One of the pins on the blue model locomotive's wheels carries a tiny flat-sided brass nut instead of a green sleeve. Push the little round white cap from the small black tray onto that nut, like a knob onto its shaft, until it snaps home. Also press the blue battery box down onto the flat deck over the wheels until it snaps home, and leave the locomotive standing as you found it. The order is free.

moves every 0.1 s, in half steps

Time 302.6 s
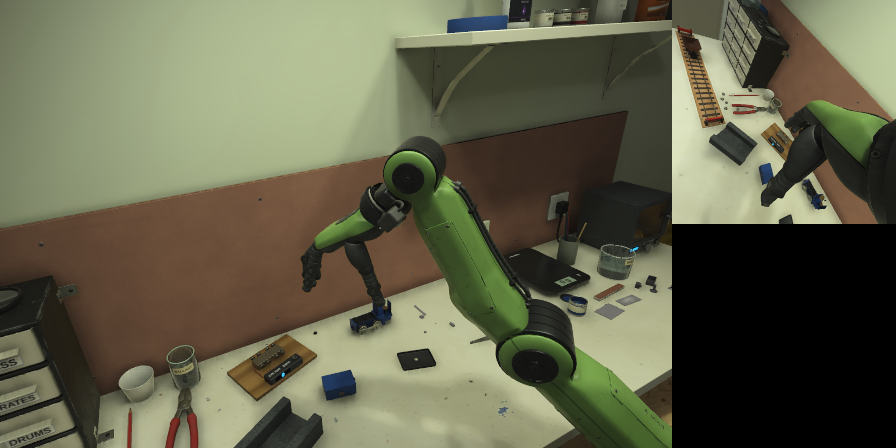C523 R496581383500600500411500545096t515488623i521606624m504606625r487607622e559590361

hold
R500498500
R500494500e500494500
R500486500e497488501
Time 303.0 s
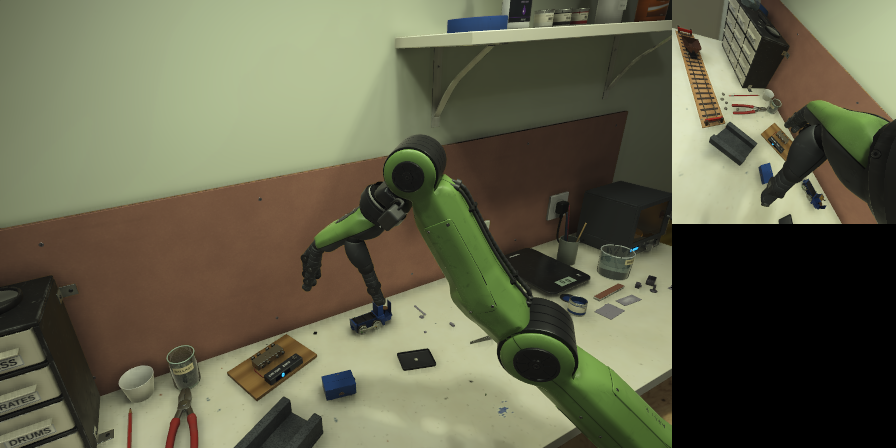C523 R496580383500600500411500545096t515488623i521606624m504606625r487607622e560590361

R500478500e497480501
R500472500e500472500
R500466500e500466500
R500458500e503458499
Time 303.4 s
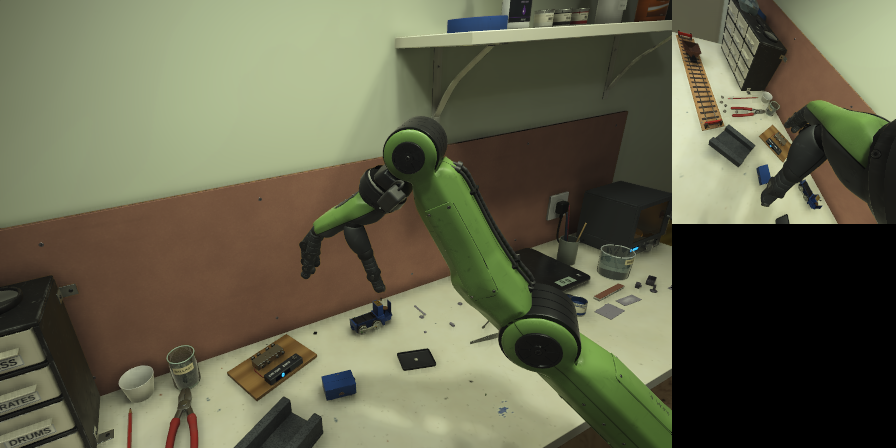C523 R496574383500600500411500545096t515488623i521606624m504606625r487607622e559584361

R500452500e508446496
R500448500e518434491
R500446500e523428488
R500448500e513440493
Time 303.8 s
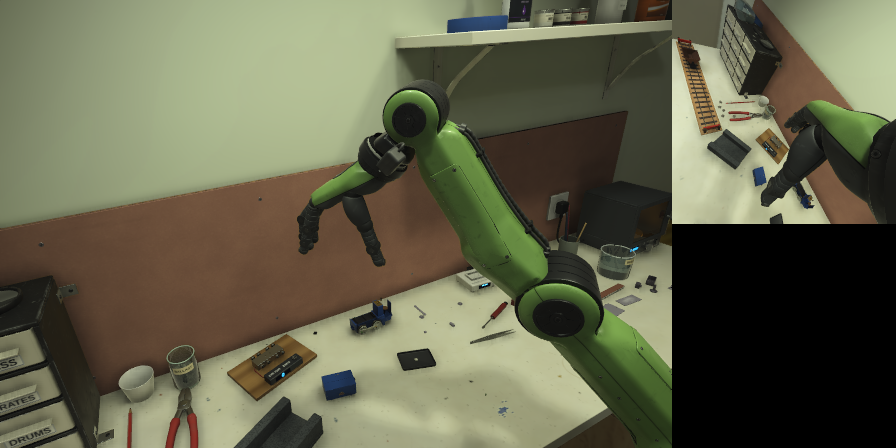C523 R496563383500600500411500545096t515488623i521606624m504606625r487607622e563571360

R498452499e503452499
R497452501e501454498
R498450499e506448495
R501450498e503450499
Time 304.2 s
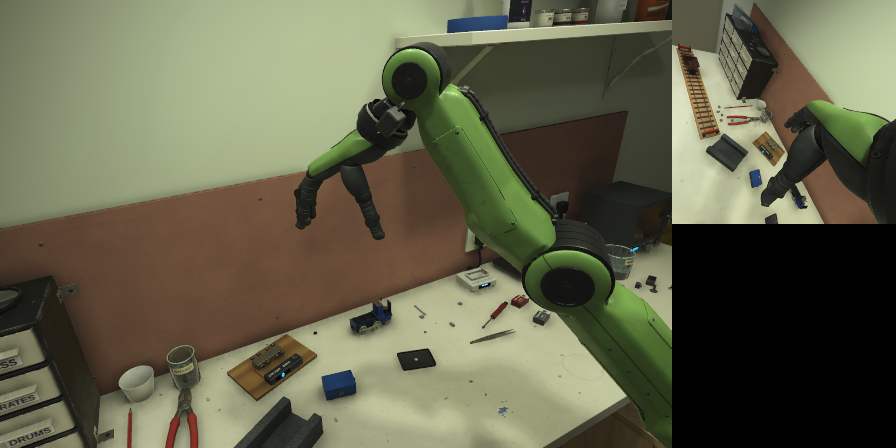C523 R496552383500600501411500545096t515488623i521606624m504606625r487607622e563560359

R501452498e498456499
R497456501e497458501
R497454501e500456500
R500452500e502454501
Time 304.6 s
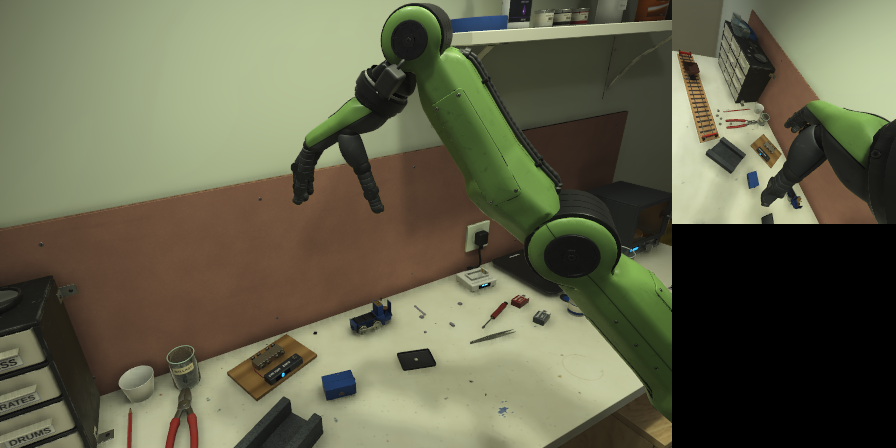C523 R496543383500600500411500545096t515488623i521606624m504606625r487607622e563551359

R501450498e503452499
R500450500e504450499
R500450500e505450497
R500454500e497458501
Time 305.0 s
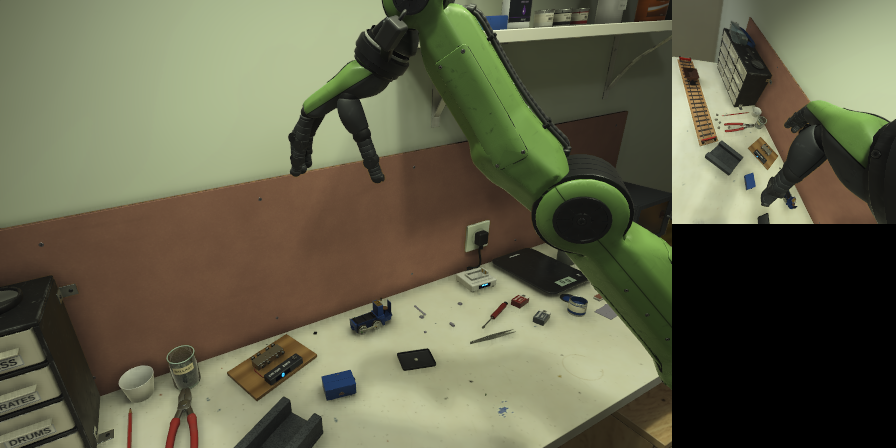C523 R496532383500600501411500545096t515488623i521606624m504606625r487607622e563540359

R498454499e497458501
R497454501e500454500
R500450500e505450497
R500450500e503450499
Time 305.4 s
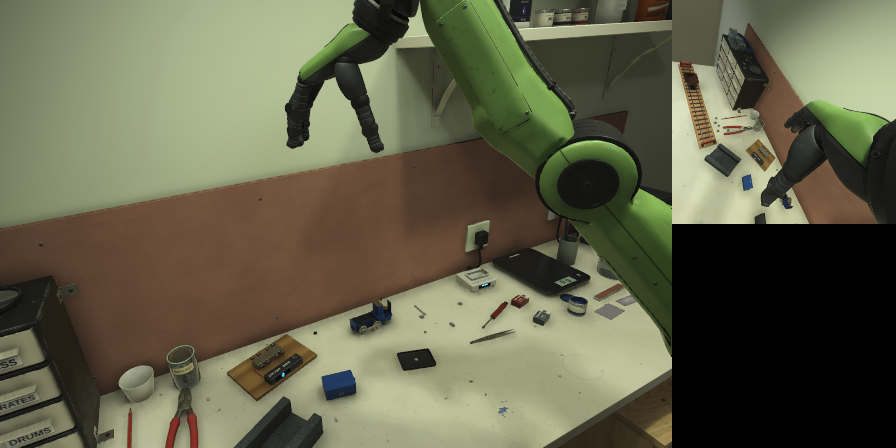C523 R496522383500600500411500545096t515488623i521606624m504606625r487607622e563530359

R500452500e503452499
R498454499e500456500
R498454499e497458501
R500450500e503452499
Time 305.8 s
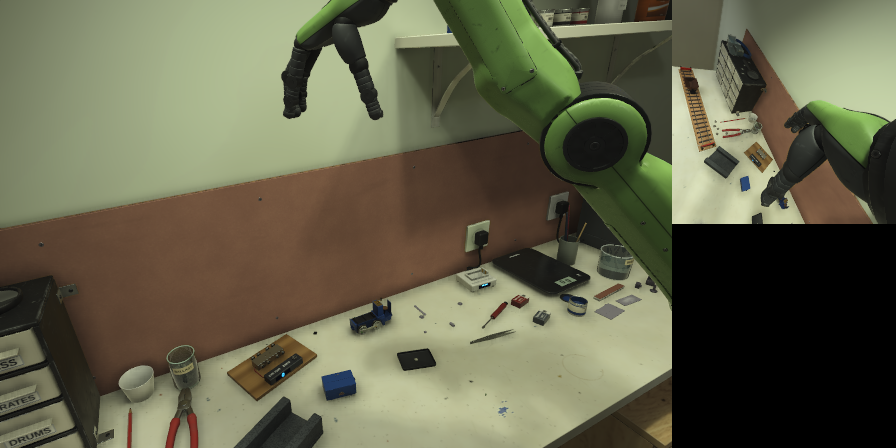C523 R496513383500600500411500545096t515488623i521606624m504606625r487607622e563521359

R500452500e500454500
R500450500e500454500
R498454499e500454500
R500452500e500456500
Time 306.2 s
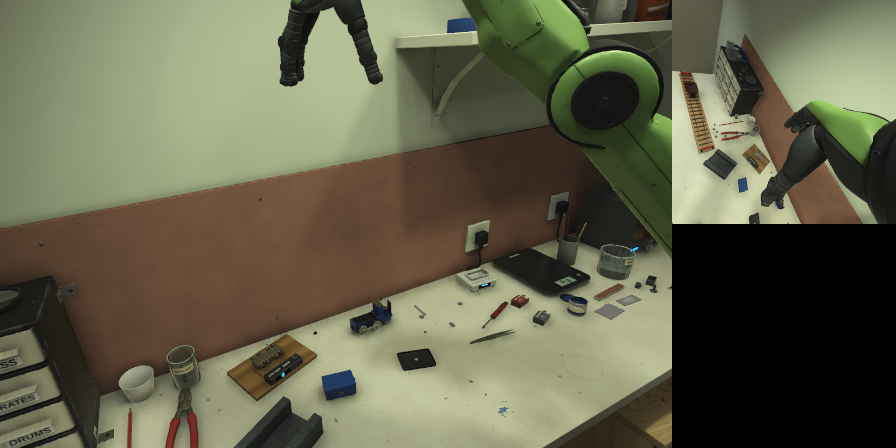C523 R496503383500600500411500545096t515488623i521606624m504606625r487607622e563510359

R500452500e500456500
R500450500e503452499
R500452500e503452499
R500452500e500456500
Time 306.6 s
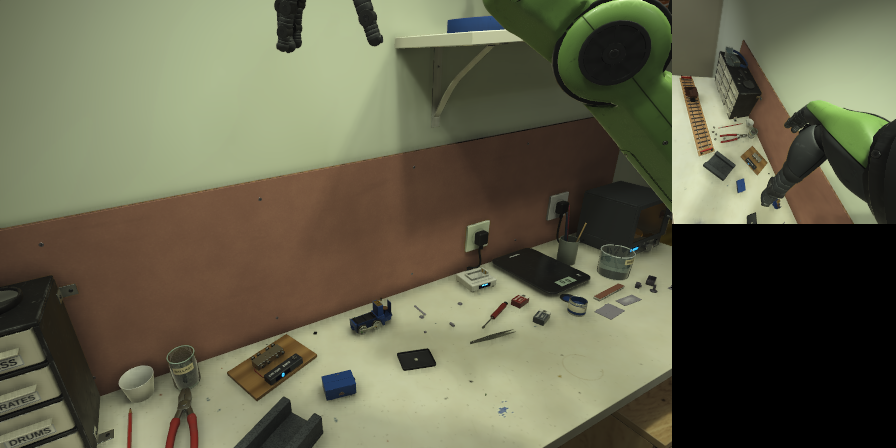C523 R496493383500600500411500545096t515488623i521606624m504606625r487607622e563500359

R498456499e490464505
R498462499e477480512
R500470500e476488511
R500478500e487486507
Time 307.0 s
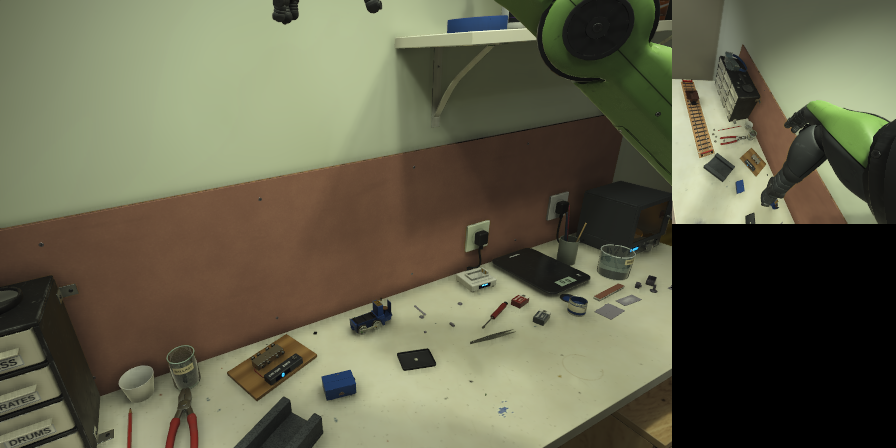C523 R495485383500600500411500545096t515488623i521606624m504606625r487607622e559495361

R500484500e497486501
R503490499e502490501
Re503494499
hold
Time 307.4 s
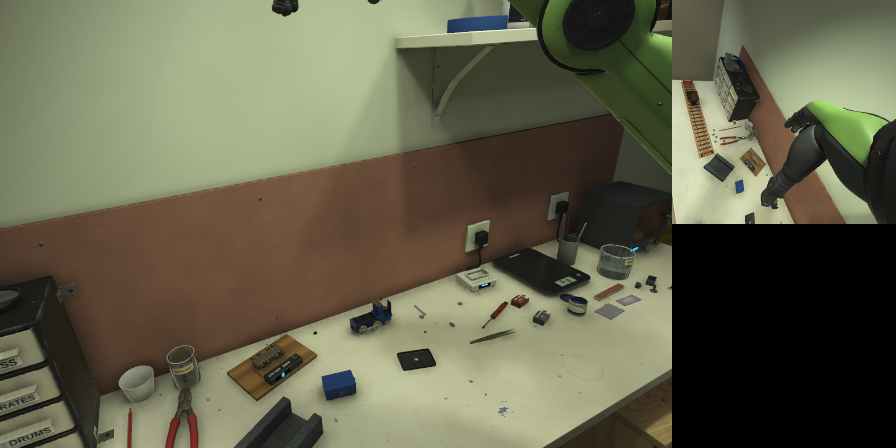C523 R496484383500600500411500545096t515488623i521606624m504606625r487607622e559493361

hold
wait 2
R496518505497500495500t500506501i500494501m500493500r500493500
R491540510493500487500t500512501i500488501m500488500r500488500
R482566517491502481500t500512501i500487501m500488500r500488500
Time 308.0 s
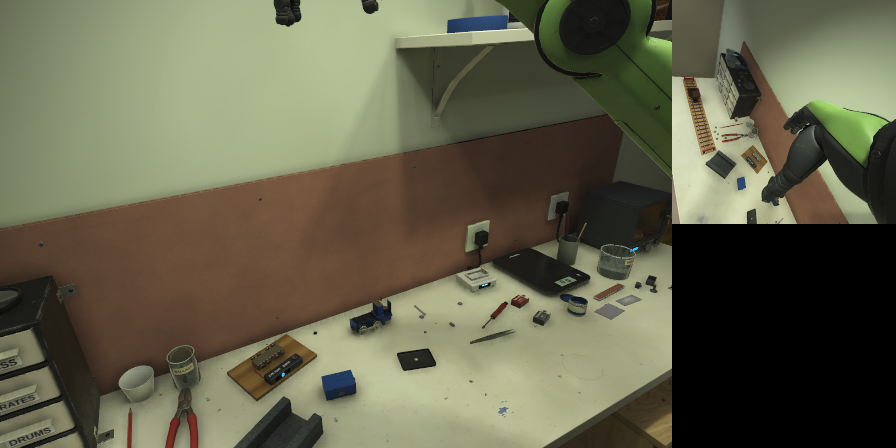C523 R495487384504600498411505545091t515494624i521599626m504600625r488600622e558494362

R478582523488502477500t500513500i500488500m500488500r500488500
R478596525487504475500t500504500i500499500m500499500r500494500
R479604527486504477500t501518500i500491500m500494500r500494500e470544524
R479606527486506479500t500504500i500496500m500495500r500496500e466556527
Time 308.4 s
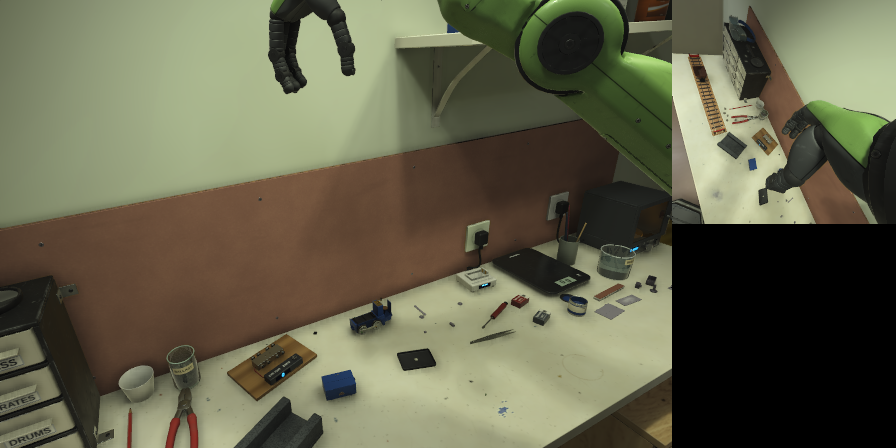C523 R491506388521597489414524546069t515506625i521590626m504592625r488589622e555500365

R477608528487508481500t500516499i500491500
R477608528486510483500t499496500i500501500
R479608527488512486500i500501500
R482606526489512488500t500492500
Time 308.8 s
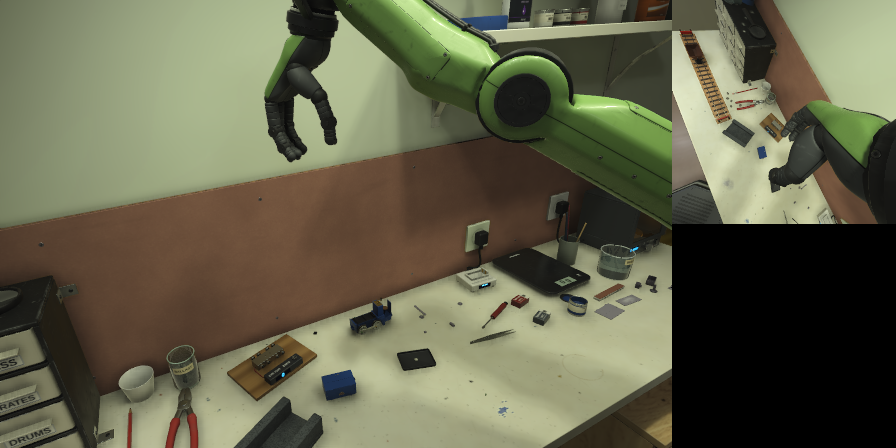C523 R487529394532592477422539549059t515512625i521585626m504586625r488586622e549513371

R484606526490512491500
R484608526492516493500
R486608525494518494500
R490608524495518496500
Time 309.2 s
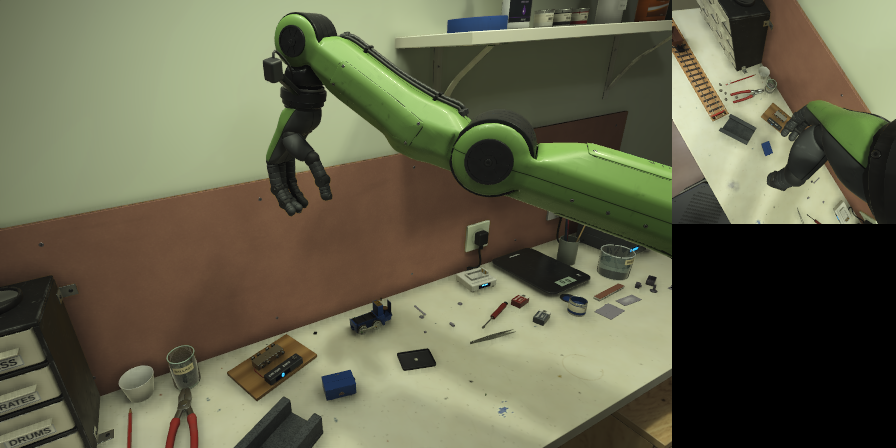C523 R484552399534588468430547554062t515508624i521585626m504586625r488586622e544531376

R493608523497518497500
R496610520496520499500
R500610519497522501500
R505610516499524504500
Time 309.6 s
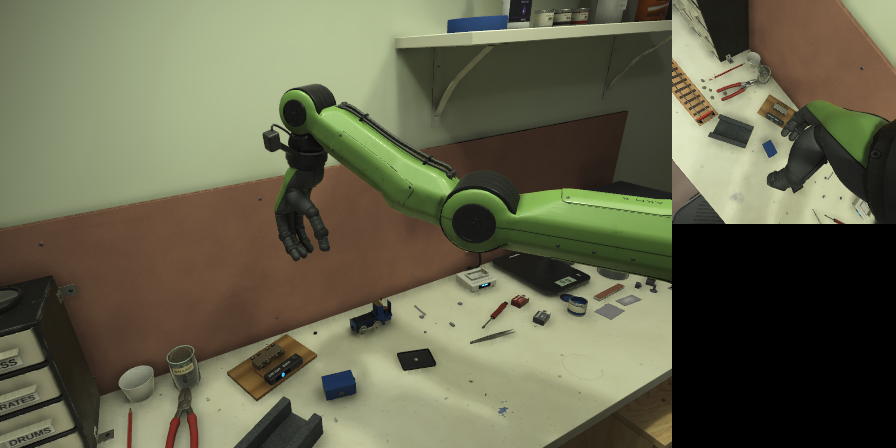C523 R483575403530587461439549563063t515508624i521585626m504586625r488586622e543552379

R507610517502526507500
R510608516503526509500
R510610514504526514500
R513608512507526519500
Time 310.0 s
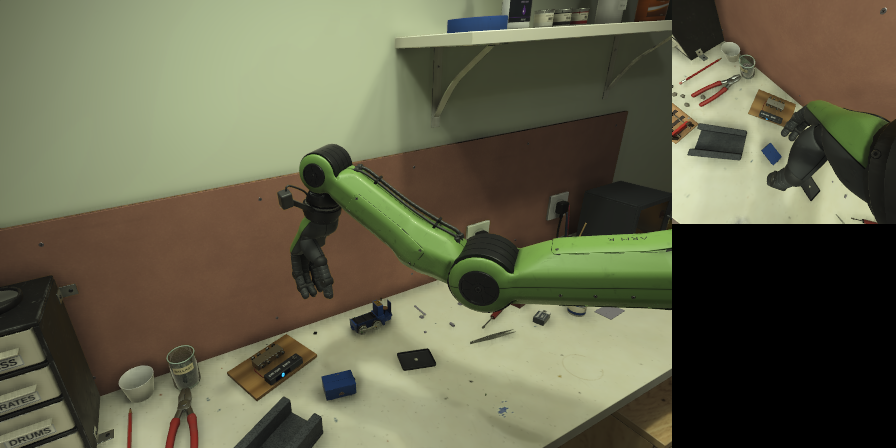C523 R484598406516590459449543574063t515508624i521585626m504586625r488586622e548576379

R513604512508526521500
R515598511509526524500
R514590509509524526500
R513580506508522528500
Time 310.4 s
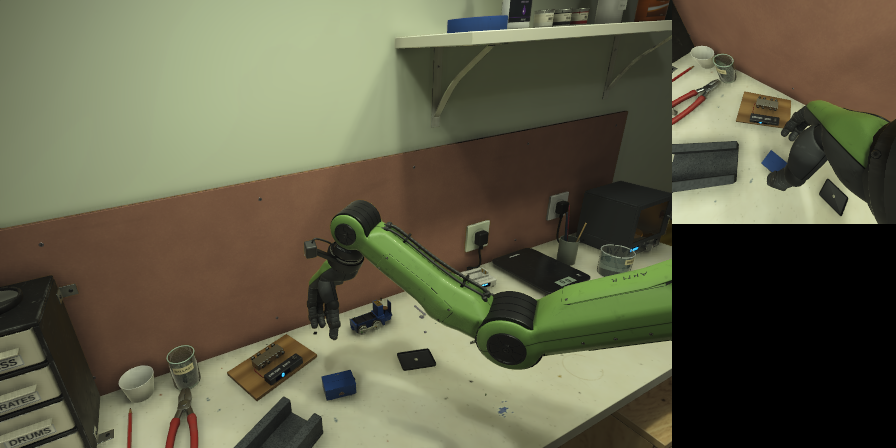C523 R486619409493593464458530585063t515508624i521585626m504586625r488586622e560599375

R513570504509518526500
R511562504507514523500
R511556504506512521500
R510548501503510518500
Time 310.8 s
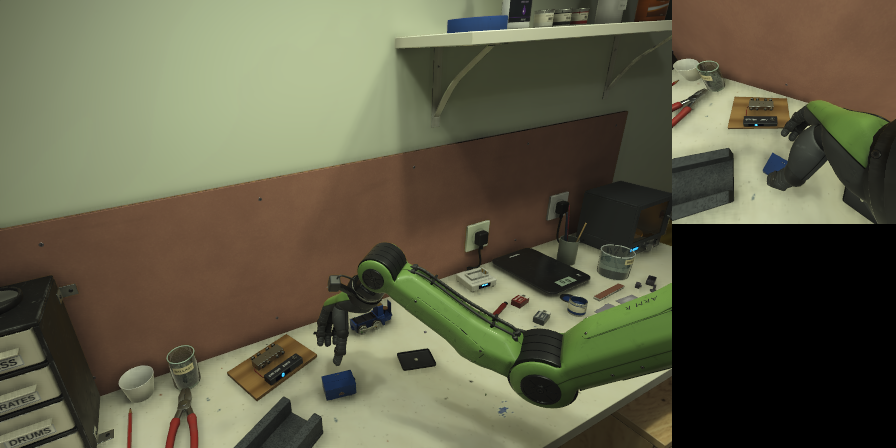C523 R488633410473592471463518591063t515508624i521585626m504586625r488586622e571613371

R509542499502508513500
R507532498501504511500
R505526497502504507500
R503514499
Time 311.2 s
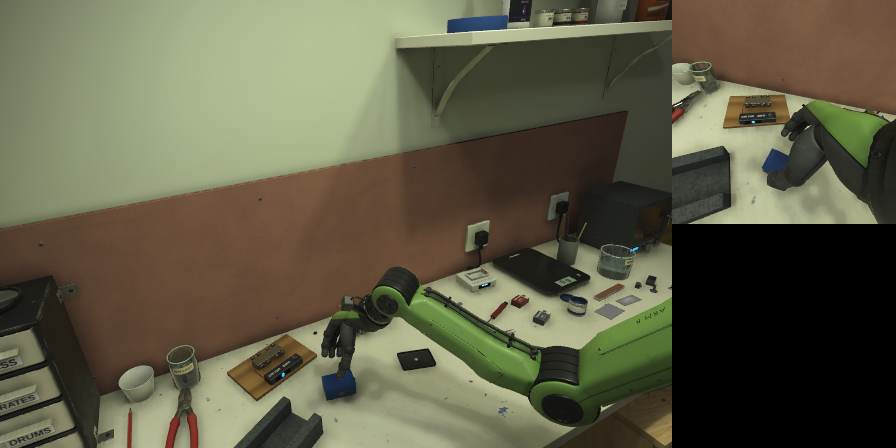C523 R489640410465590473466514593063t515508624i521585626m504586625r488586622e578618368

hold
R500500500
hold
R500502500500500500500
R501512498
R501524498
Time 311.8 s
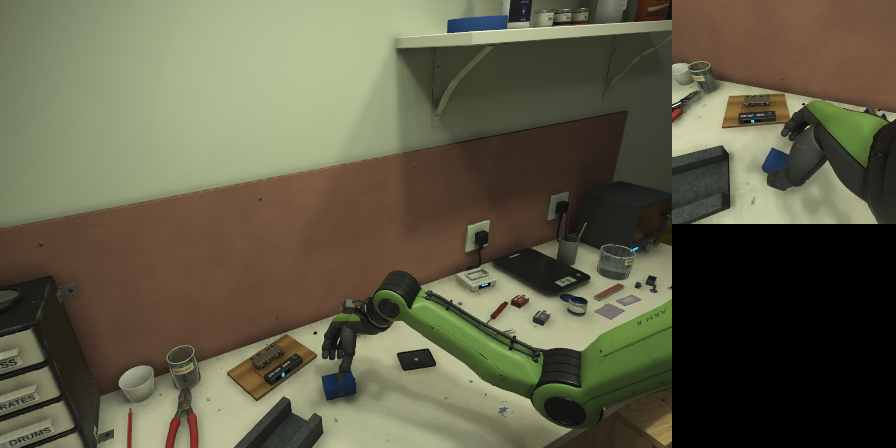C523 R489641410464589473466514593063t515508624i521585626m504586625r488586622e578619368

R501534498
R500536500
R500534500
R501528498
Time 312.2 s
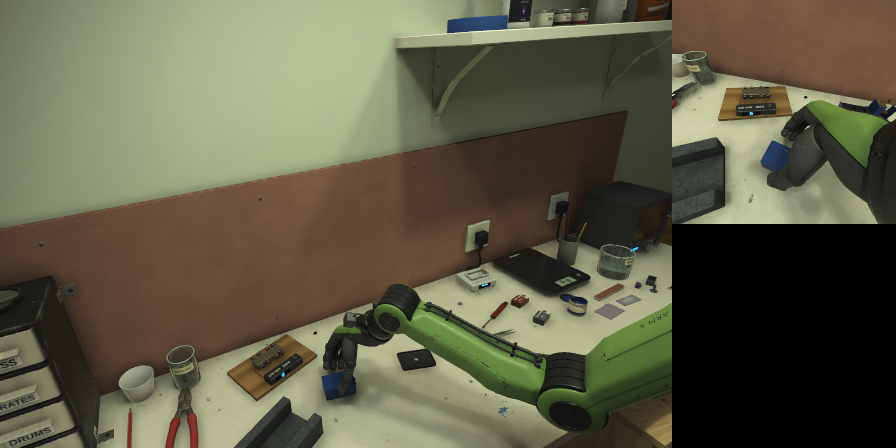C523 R489649410464589473466514593063t515508624i521585626m504586625r488586622e580620367

R501520498
R500514500500502500500
R500508500
R500502500500500500500
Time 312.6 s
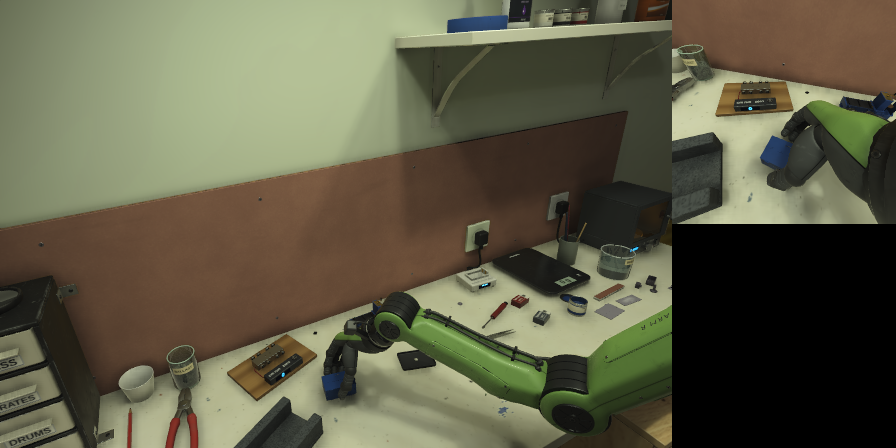C523 R489652410464589473466515593063t515508624i521585626m504586625r488586622e580621367

hold
hold
Rt500509500i500492500m500492500r500492500
Rt500513500i500489500m500488500r500488500
Rt500512500i500489500m500488500r500488500
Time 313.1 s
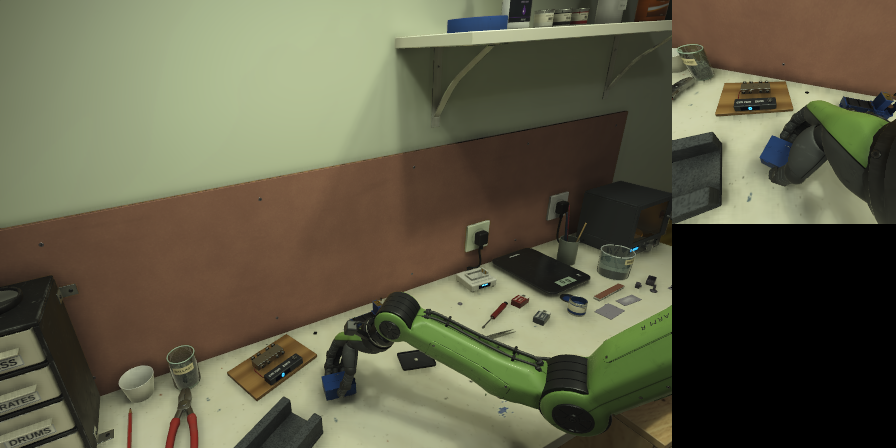C523 R489652410464589473466515593045t515517624i521577626m504577625r488577622e580621367

Rt500510500i500487500m500488500r500488500
Rt500509500i500494500m500489500r500493500
Rt500499500i500498500m500499500r500494500
Rt501507499i500497499m500501499r500499500
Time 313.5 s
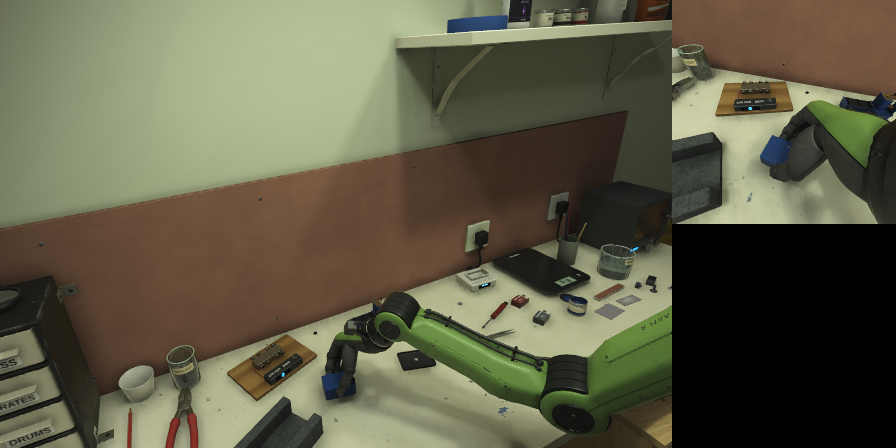C523 R489652410464589473466515593038t515518625i521572626m504571626r488569622e580621367

Rt501514497i500493498m500499498r500498499
Rt501519495i500491497m500496498
Rt500517496
Rt500518496i499488498m500493499
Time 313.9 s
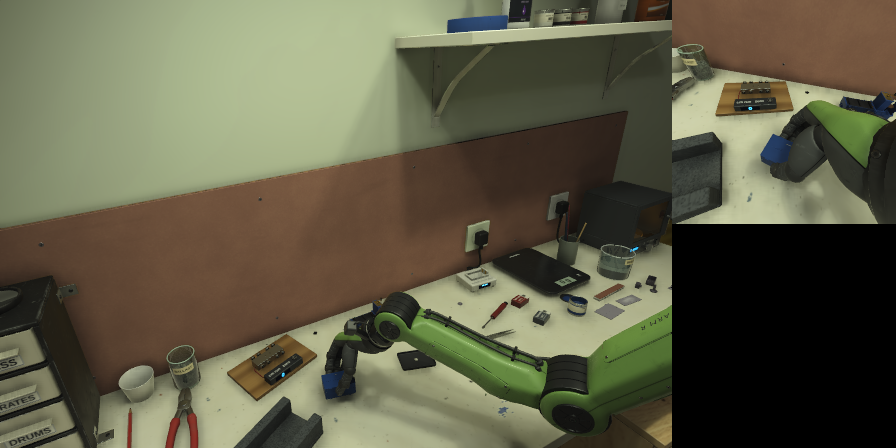C523 R489652410464589473466515593035t516521624i521572625m504571625r487570622e580621367

Ri499487498
hold
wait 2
R500498500
R500488500e500488500
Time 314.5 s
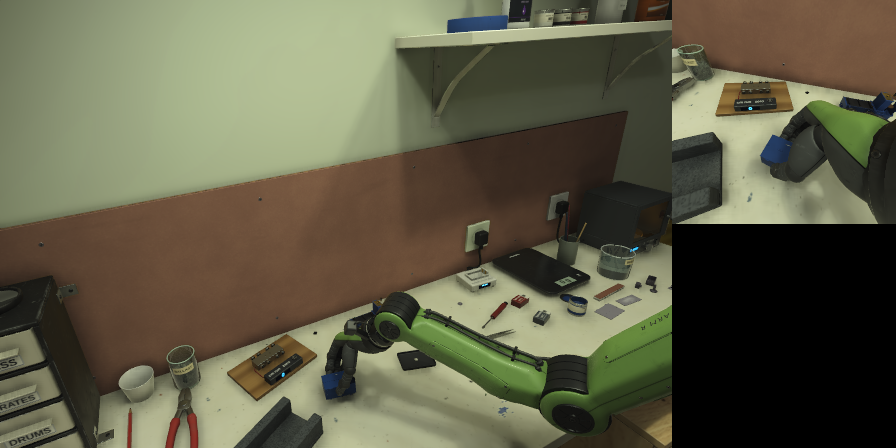C523 R489652410464589473466515593035t516521624i521571626m504570626r487569622e580621367

R500474500e500474500
R500460500e500462500
R501452498e500458500
R500448500e499456502
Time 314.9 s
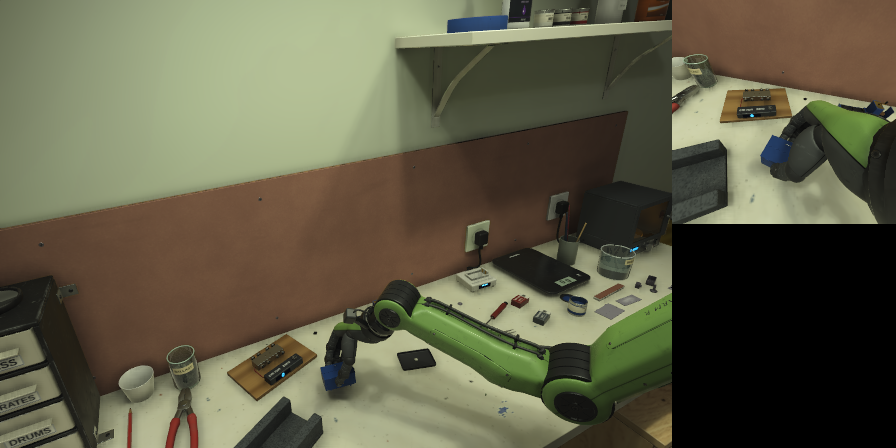C523 R489644410464589473466515593034t515521624i521571626m504570626r487569621e580614367

R500452500e499456502
R500454500e500456500
R500456500e500456500
R500456500e500456500
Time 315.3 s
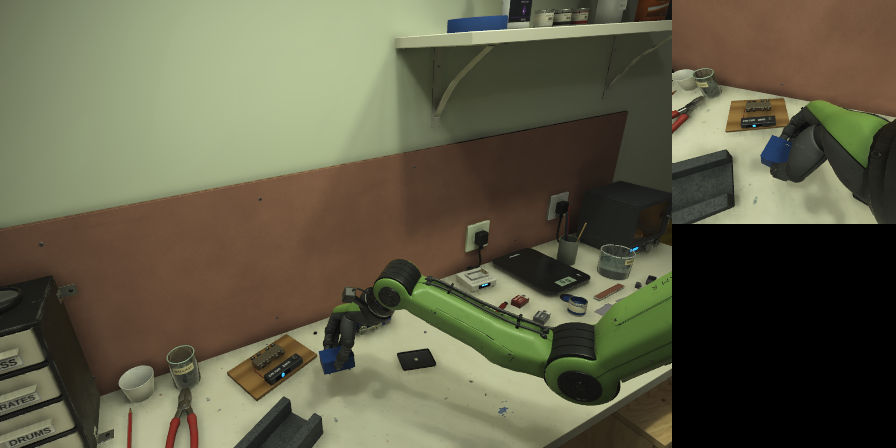C523 R489634410464589473466515593034t515521624i521571626m504570626r487569621e580604367

R500458500e500456500
R500458500e500456500
R500456500t499518496i500489497e500456500
R501456498e500458500
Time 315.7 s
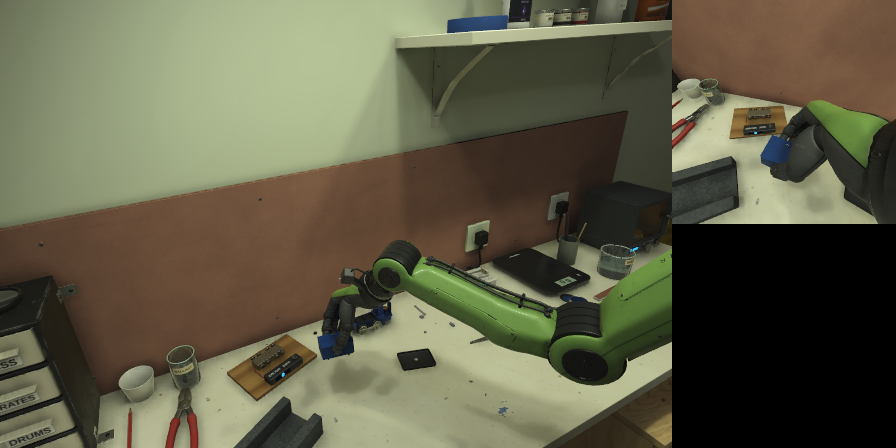C523 R489625410464589473466515593034t515521624i521571626m504570626r487569621e580595367

R501456498e500458500
R501460498e500458500
R500460500e500458500
R500466500e502460501
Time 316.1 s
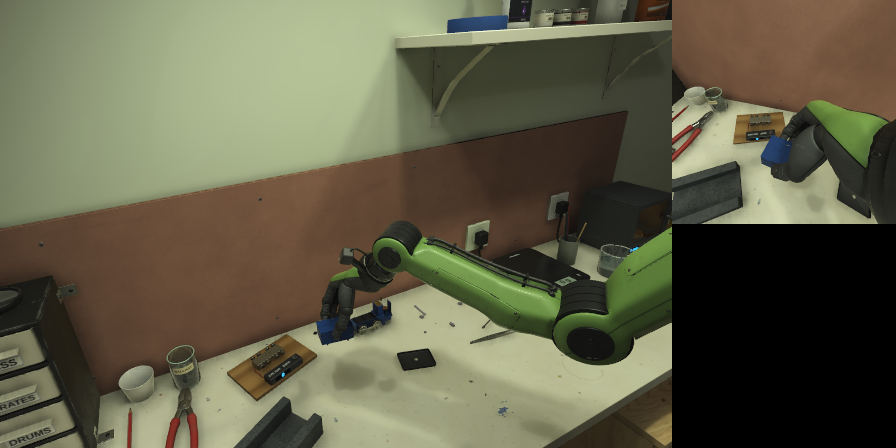C523 R489616410464589473466515593034t515521624i521570626m504570626r487569621e580586367

R500478500e503466499
hold
R500498500
hold
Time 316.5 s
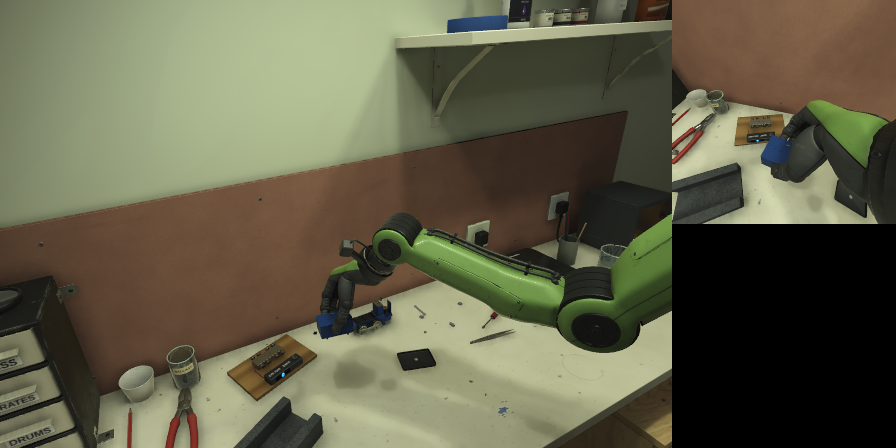C523 R489614409464589473466515593034t515521624i521570626m504570626r487569621e581582366

hold
hold
R511504499502496494500
R521512500505492491500
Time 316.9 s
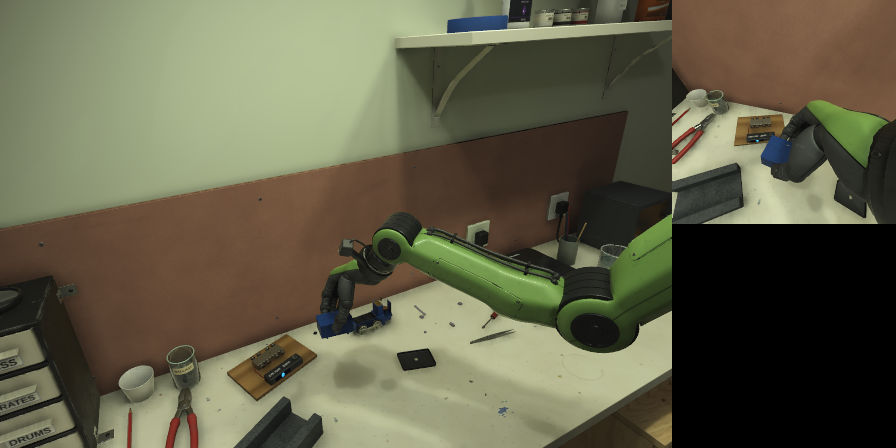C523 R490614410465590473465515593034t515521624i521570626m504570626r487569621e581582367

R525516501507486485500
R525516501510480482500
R523514499510474480500
R521514498509472478500
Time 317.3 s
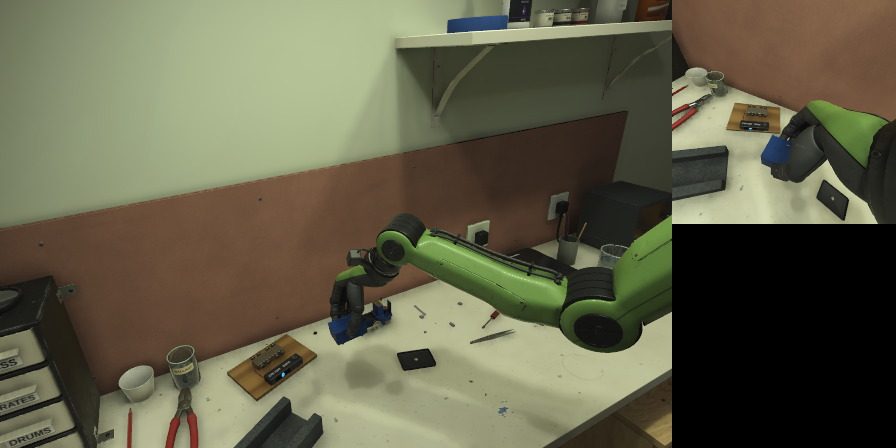C523 R496618410480595475455514588034t515521624i521570626m504570626r487569621e582583367

R518512497509470478500
R515512498509470478500
R516512496506470479500
R516510496506470479500
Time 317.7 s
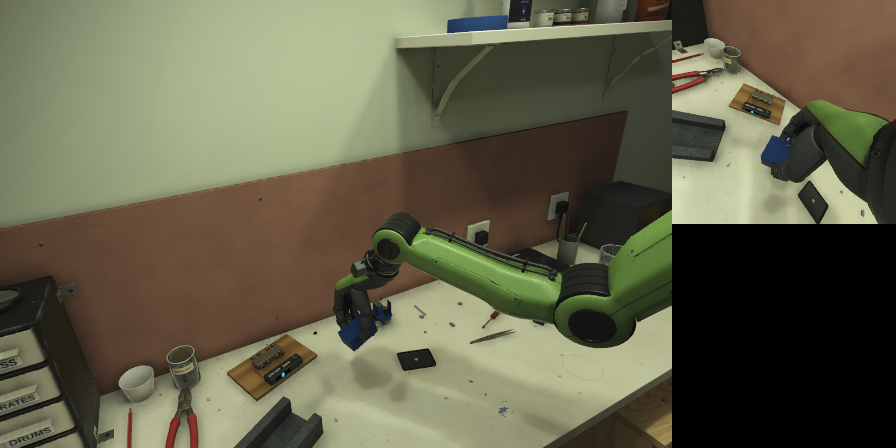C523 R500620410501598479439517578034t515521624i521570626m504570626r487569621e580581368

R516512496506468479500
R514510496506468481500
R514510496504468480500
R514510494504468480500
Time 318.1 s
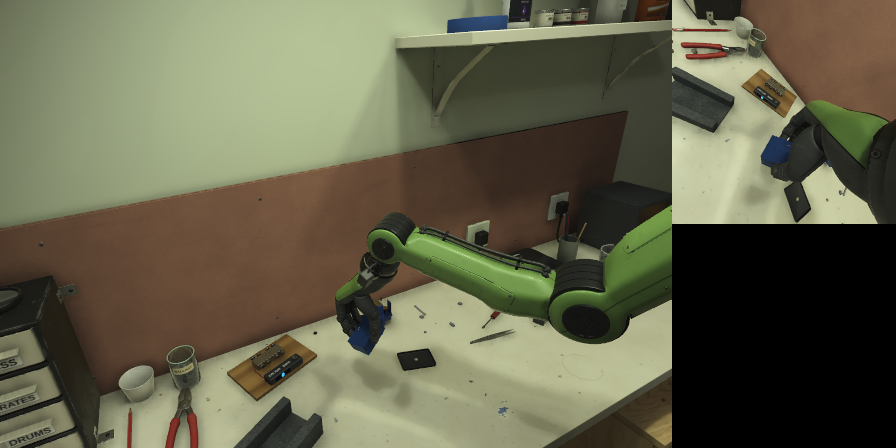C523 R504623409519597485426524562034t515521624i521570626m504570626r487569621e578580369

R514510494502468480500
R514512494501468482500
R514510494501468482500
R516510495500468481500
